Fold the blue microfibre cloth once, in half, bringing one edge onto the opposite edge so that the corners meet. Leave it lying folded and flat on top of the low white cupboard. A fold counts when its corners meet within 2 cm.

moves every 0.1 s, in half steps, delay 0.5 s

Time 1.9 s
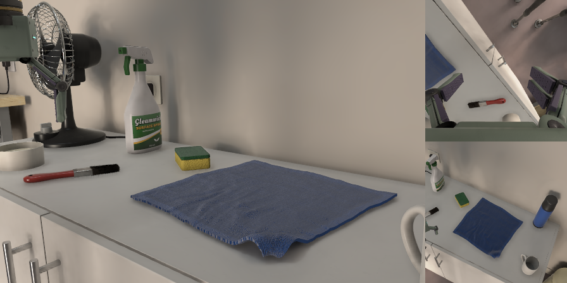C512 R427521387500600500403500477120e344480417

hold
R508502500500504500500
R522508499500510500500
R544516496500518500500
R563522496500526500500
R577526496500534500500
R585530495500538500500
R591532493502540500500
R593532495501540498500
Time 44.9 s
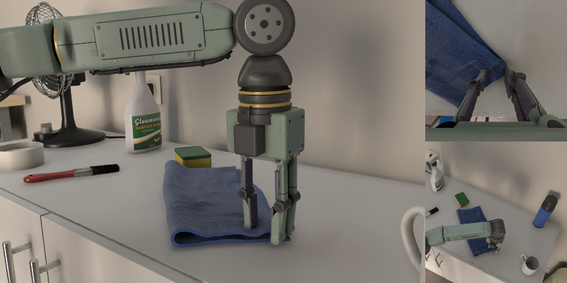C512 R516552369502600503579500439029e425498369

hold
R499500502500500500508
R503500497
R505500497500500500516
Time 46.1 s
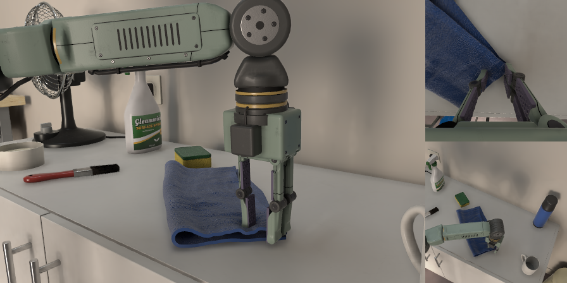C512 R516552369502600503579500439036e425498370

R500468502
R499446506501504496500
R494432520503508493500
R491436541504518493500
R487444558506526492500
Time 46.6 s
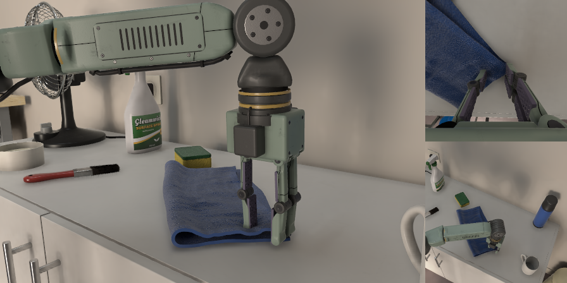C512 R517552369502600503579500439036e425498368

R485452569508530492500
R484452572508530492500
R485454569508532492500
R485456569508532490500
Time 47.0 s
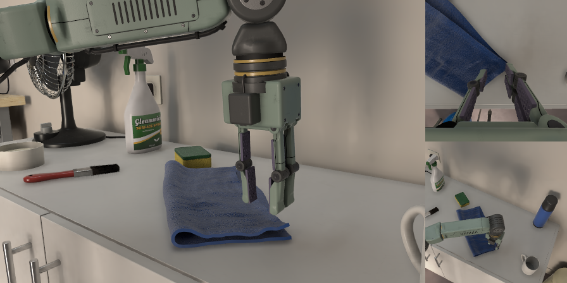C512 R516540373506600504575498434036e422492371

R487458569506530490500
R487460560506526492500
R492468545505520495500
R495480530503514495500
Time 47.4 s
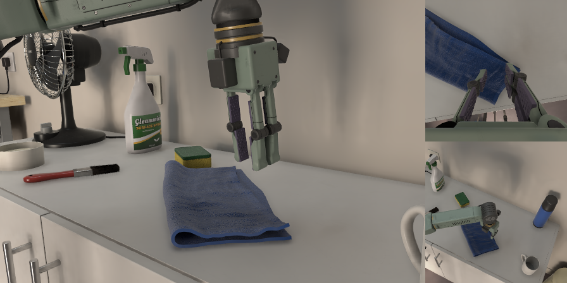C512 R513530387513599508559498419036e416486381

R497492515501506498500
R498496509502502500500
hold
hold
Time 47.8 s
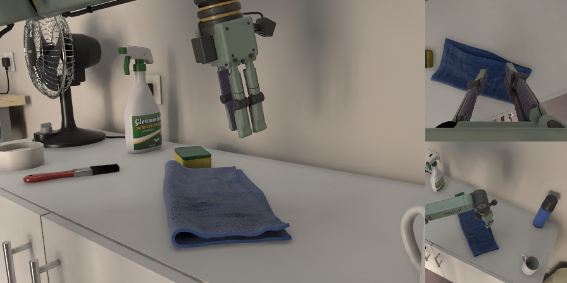C512 R510522399521597509543499409036e410483387

hold
hold
hold
hold
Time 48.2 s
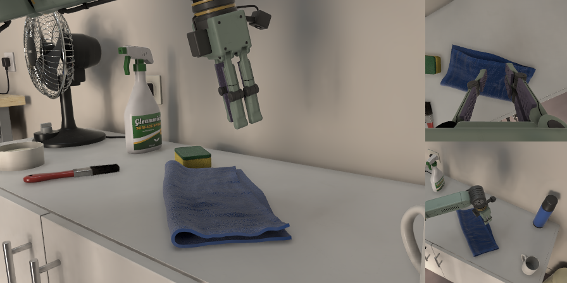C512 R510520401522597509540500408036e409483388

hold
hold
hold
hold
